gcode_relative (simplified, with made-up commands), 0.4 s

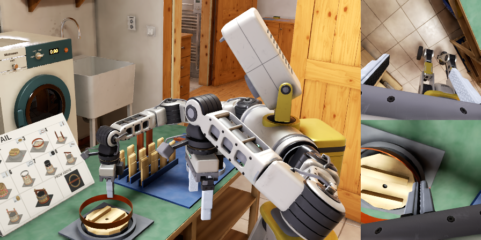R 513 -241 905, -1 0 -100, -21 -98 1, 2. L 330 247 1151, 0 0 -100, 0 -100 0, 110. Base. Camera 537 1050 1638, -18 -92 -34, -98 19 2

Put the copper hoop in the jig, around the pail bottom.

T1 G91 G1 X-0.4 Y0.1 Z-21.2 A1.4 B-0.4 C-0.1 S0.0
